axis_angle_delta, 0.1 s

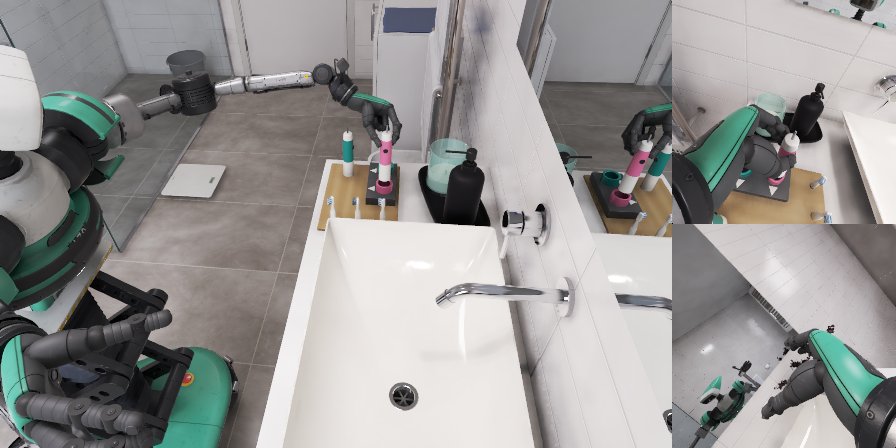R 503 -379 452, 96 26 1, 25 -94 22, 96, tips 15 -12 123, 21 106 124, 4 106 125, -13 107 122, -28 104 102. L 695 408 171, 30 -68 -67, -91 -41 1, 20, tips 15 -27 124, 24 -61 126, 6 -62 125, -10 -43 56, -22 -42 51. Base. Camera 690 -557 791, -10 72 -68, 99 10 -4

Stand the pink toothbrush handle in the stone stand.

right position: -0.1 0.0 0.0; rotation: -0.06 -0.98 0.20 0.1
left position: 0.0 0.0 -0.8; rotation: 0.64 -0.33 -0.69 0.9; gripper: 0.5; thumb: 0.3 -2.4 -0.8; index: -0.2 1.4 -0.5; middle: 0.0 1.1 -0.5; ring: 0.0 0.0 0.0; little: 0.0 0.0 0.0
base: 0.0 0.0 0.0
